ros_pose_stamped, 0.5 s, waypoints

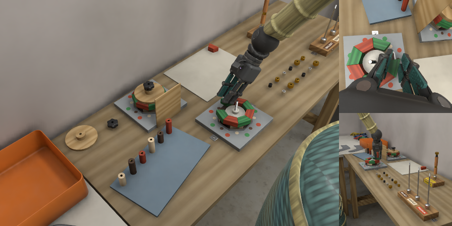R 665 15 88, -9 48 -87, 98 19 0, 25. Camera -131 351 865, 69 -11 -71, -18 -98 -2
pose: {position: {x: 0.6651, y: 0.0146, z: 0.0880}, orientation: {x: -0.614, y: -0.748, z: -0.161, w: 0.195}}
gripper: {position: 0.0250}

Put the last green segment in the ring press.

pose: {position: {x: 0.6641, y: 0.0141, z: 0.0813}, orientation: {x: -0.614, y: -0.748, z: -0.161, w: 0.195}}
gripper: {position: 0.0192}
